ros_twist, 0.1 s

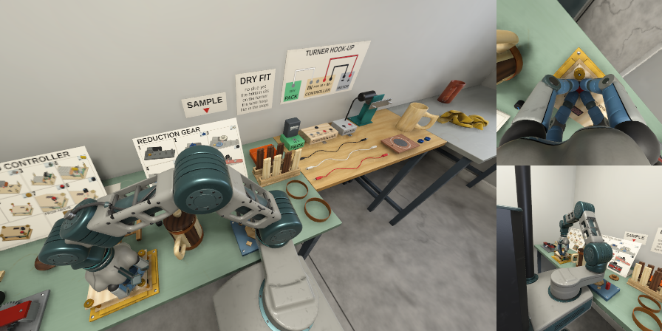R 275 399 80, 0 0 -100, 0 100 0, 10, tips 0 -14 157, 15 0 157, 0 15 157, -15 0 158. Base. Camera 15 134 698, 65 -26 -71, -37 -93 0

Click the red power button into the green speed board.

twist: {linear: {x: 0.000, y: 0.000, z: -0.016}, angular: {x: 0.00, y: 0.00, z: 0.00}}
gripper: {position: 0.000}
thumb: {thumb_x: 0.000, thumb_y: 0.000, thumb_z: 0.000}
index: {index_x: 0.000, index_y: 0.000, index_z: 0.000}
middle: {middle_x: 0.000, middle_y: 0.000, middle_z: 0.000}
ring: {ring_x: 0.000, ring_y: 0.000, ring_z: 0.000}
cmd_vel: {linear: {x: 0.000, y: 0.000}, angular: {z: 0.00}}
